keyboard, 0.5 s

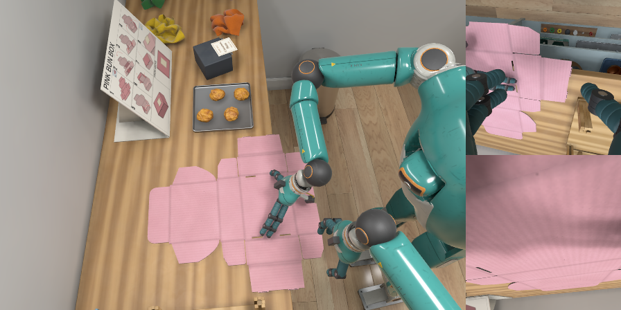R 43 1113 539, -55 84 4, -14 -4 -99, 126, tips 0 -103 125, 12 102 129, -12 103 129. L 178 941 328, -21 96 16, 3 17 -98, 80, tips 0 50 146, 12 -48 146, -12 -48 146. Base. Camera 1115, -5 84 54, 100 5 0

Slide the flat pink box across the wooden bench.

R> d2 e1 thumb 0 1 0 middle 0 -1 0
